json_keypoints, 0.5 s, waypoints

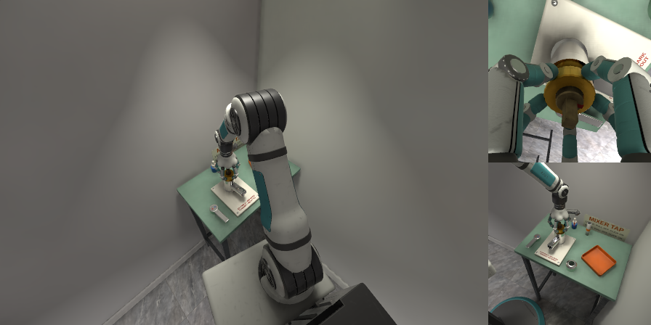R 586 -38 155, 0 0 -100, -97 25 0, 53, tips 0 -34 146, 32 -10 147, 20 28 146, -20 28 146, -33 -11 146. Base. Head -26 47. Camera 15 151 887, 61 -30 -74, -44 -90 0
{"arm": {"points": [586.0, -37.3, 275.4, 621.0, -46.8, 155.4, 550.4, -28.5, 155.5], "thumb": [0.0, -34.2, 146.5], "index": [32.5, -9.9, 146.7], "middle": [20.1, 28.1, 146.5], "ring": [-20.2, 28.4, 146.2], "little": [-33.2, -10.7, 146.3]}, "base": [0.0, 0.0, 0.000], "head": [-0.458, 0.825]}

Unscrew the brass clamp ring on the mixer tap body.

{"arm": {"points": [585.5, -37.5, 277.0, 621.9, -47.4, 157.0, 549.0, -27.3, 157.0], "thumb": [0.0, -35.2, 146.4], "index": [33.7, -10.0, 146.8], "middle": [20.1, 29.0, 146.5], "ring": [-21.2, 28.4, 146.2], "little": [-34.9, -10.9, 146.5]}, "base": [-0.1, 0.1, 0.000]}
